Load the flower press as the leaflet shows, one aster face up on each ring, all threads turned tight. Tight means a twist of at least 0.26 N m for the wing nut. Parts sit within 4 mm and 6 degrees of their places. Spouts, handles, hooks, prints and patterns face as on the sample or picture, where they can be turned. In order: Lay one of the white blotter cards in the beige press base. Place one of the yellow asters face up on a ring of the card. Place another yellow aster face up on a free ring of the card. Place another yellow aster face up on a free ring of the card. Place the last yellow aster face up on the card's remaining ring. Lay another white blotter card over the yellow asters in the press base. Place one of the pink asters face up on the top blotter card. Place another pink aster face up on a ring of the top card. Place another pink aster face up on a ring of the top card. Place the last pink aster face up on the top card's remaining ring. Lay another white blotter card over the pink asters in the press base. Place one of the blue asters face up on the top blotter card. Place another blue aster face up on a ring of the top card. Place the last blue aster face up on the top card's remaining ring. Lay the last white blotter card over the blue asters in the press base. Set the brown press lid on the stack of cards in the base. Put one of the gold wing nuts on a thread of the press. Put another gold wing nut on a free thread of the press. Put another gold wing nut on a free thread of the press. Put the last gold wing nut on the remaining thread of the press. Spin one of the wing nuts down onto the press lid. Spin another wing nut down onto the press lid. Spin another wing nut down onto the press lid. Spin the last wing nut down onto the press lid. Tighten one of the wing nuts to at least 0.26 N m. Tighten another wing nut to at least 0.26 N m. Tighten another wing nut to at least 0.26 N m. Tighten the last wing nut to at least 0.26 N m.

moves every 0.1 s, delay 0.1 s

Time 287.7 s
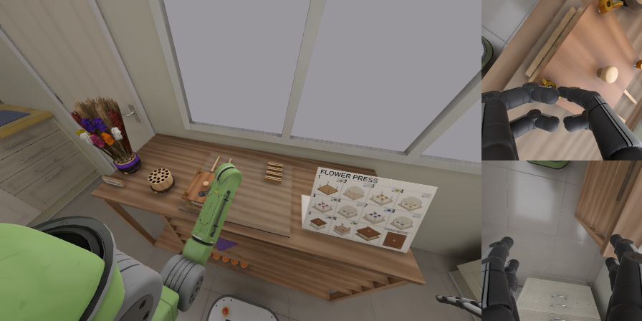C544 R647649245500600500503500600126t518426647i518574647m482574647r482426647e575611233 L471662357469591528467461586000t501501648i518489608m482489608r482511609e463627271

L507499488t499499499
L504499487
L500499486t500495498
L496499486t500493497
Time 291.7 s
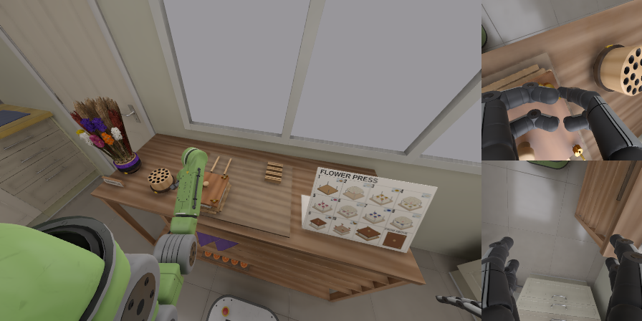C544 R647649245500600500503500600126t518426647i518574647m482574647r482426647e575611233 L432661366459591509428462558000t501500647i518489608m482489608r482511609e456623286

L512500498
L512499496
L510499492
L508499490t499497498
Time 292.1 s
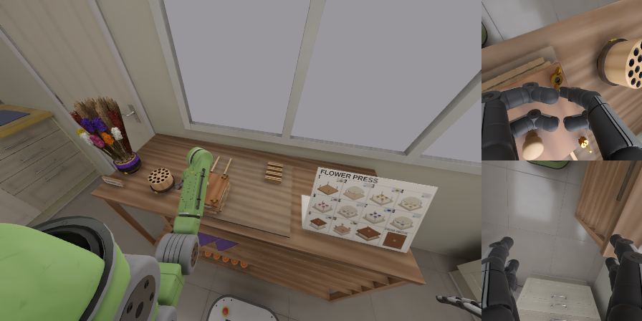C544 R647649245500600500503500600126t518426647i518574647m482574647r482426647e575611233 L437661366459591510429461558000t500502648i518489608m482489608r482511609e458622285

L505500487
L501499486
L497500486t501495498
L494500487
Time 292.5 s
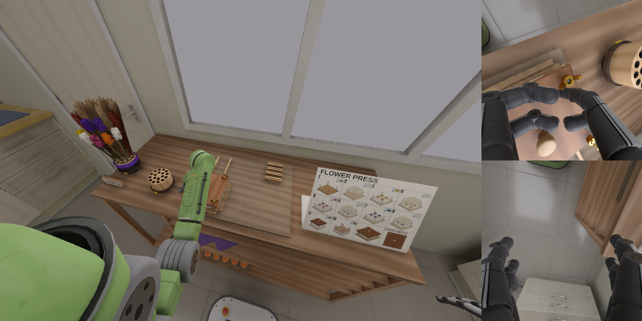C544 R647649245500600500503500600126t518426647i518574647m482574647r482426647e575611233 L440661362459591511429461558000t499503647i518489608m482489608r482511609e458623281

L491500489
L488500492
L486501496
L486500499
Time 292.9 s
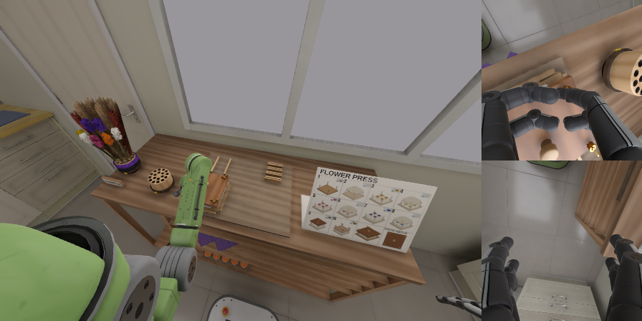C544 R647650245500600500503500600126t518426647i518574647m482574647r482426647e575611233 L436661358459591510429461558000t500497645i518489608m482489608r482511609e457624277

L487500503t500502501
L488500506t500503502
L490500509t500504502
L493500511t500505503
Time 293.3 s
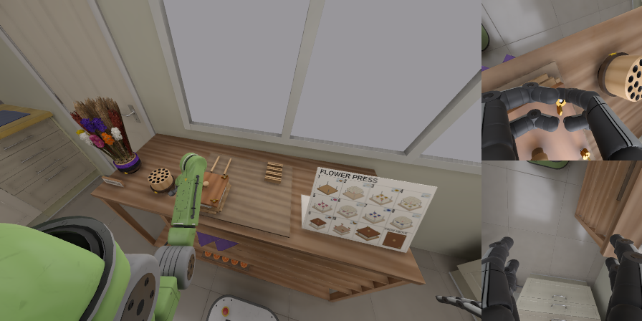C544 R647650245500600500503500600126t518426647i518574647m482574647r482426647e575611234 L432662359459591510429461558000t500496645i518489608m482489608r482511609e456624278

L497500513t500506503
L501500513t500506503
L505499511
L508499509t499504501
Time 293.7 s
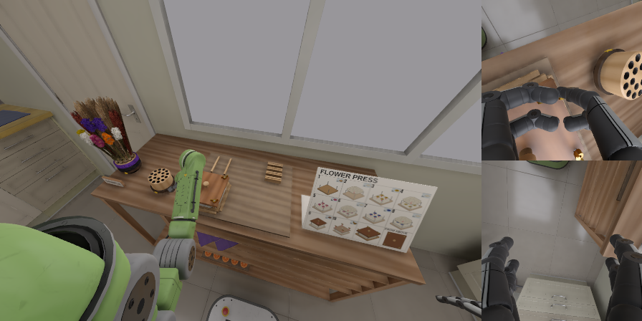C544 R647649245500600500503500600126t518426647i518574647m482574647r482426647e575611234 L431662364459591510428461558000t501499647i518489608m482489608r482511609e456623283

L510500506
L512499503
L513499499t499499499
L512499496t499498499
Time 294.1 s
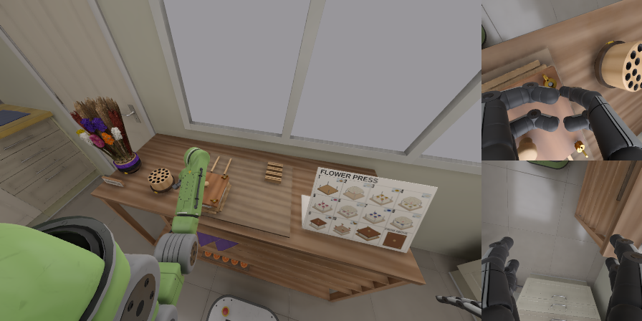C544 R647649245500600500503500600126t518426647i518574647m482574647r482426647e575611233 L434662367459591510428461558000t501504649i518489608m482489608r482511609e457622286

L510500493t499496498
L508500490
L505500488t499495498
L502500487t500494497
